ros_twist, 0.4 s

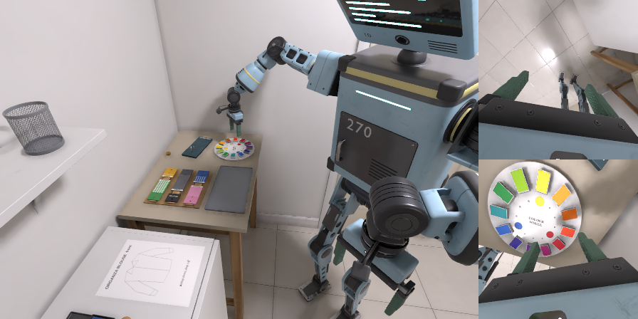R 174 -717 89, 0 0 -100, -9 -100 0, 75. L 471 274 287, 0 0 -100, 0 -100 0, 110. Base. Camera 819 390 786, -42 -70 -57, -85 53 -3

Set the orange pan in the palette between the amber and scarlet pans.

right_twist: {linear: {x: -0.121, y: 0.160, z: 0.113}, angular: {x: 0.00, y: 0.00, z: 0.00}}
right_gripper: {position: 0.075}
left_twist: {linear: {x: 0.000, y: 0.000, z: 0.000}, angular: {x: 0.00, y: 0.00, z: 0.00}}
left_gripper: {position: 0.110}
cmd_vel: {linear: {x: 0.000, y: 0.000}, angular: {z: 0.000}}
